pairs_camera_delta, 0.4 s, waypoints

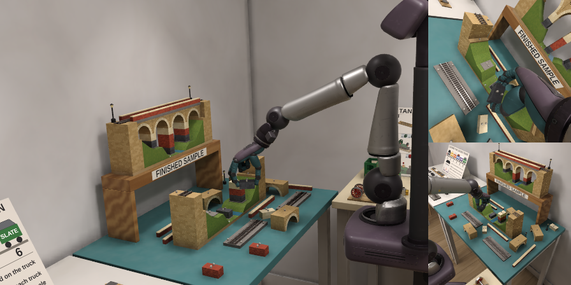R 108 131 1601, 7 97 23, -99 5 10, 45, tips 15 16 124, 24 76 126, 6 76 125, -10 42 56, -22 41 51. Camera 643, -6 -97 -23

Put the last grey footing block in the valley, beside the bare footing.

position x=-85 y=+30 z=-21 rotation rx=+1.3 ry=+18.5 rz=+4.9 grip=-15 thumb thumb_x=+1 thumb_y=+15 thumb_z=-2 index index_x=-1 index_y=-8 index_z=-1 middle middle_x=+0 middle_y=-6 middle_z=-2 ring ring_x=+0 ring_y=+1 ring_z=-1 little little_x=+1 little_y=+0 little_z=+0
